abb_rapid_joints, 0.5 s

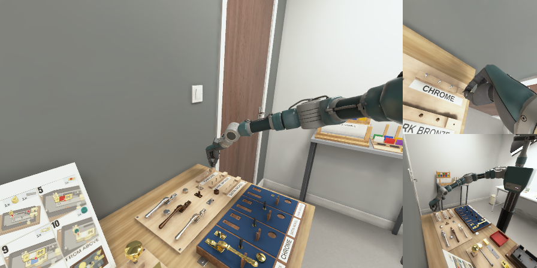R joints 61 54 -80 53 69 -33 24, 656 -472 48, 0 0 -100, 96 -26 0, 0, tips 15 38 124, 17 53 126, 7 44 65, -10 41 57, -21 41 52. Torso joints 836. Base. Camera 302 313 484, 45 -84 -30, -88 -48 1
MoveAbsJ [60.7,53.7,-80.1,52.9,68.8,-33.2,24.4], vmax, fine, tool0;
g_MoveTo 0.0;
Set_thumb [15.0,38.3,124.2];
Set_index [16.6,52.8,125.9];
Set_middle [6.7,43.6,64.6];
Set_ring [-9.6,41.0,56.9];
Set_little [-21.4,40.9,51.7];
Set_torso [836.0];
Set_base [0.0,0.0,0.0];

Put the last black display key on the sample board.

MoveAbsJ [61.4,54.7,-79.9,54.6,68.3,-34.5,25.1], vmax, fine, tool0;
Set_thumb [16.0,49.0,120.4];
Set_index [18.4,42.1,122.1];
Set_middle [6.7,44.6,62.9];
Set_ring [-10.3,43.5,55.5];
Set_little [-21.1,40.9,51.7];
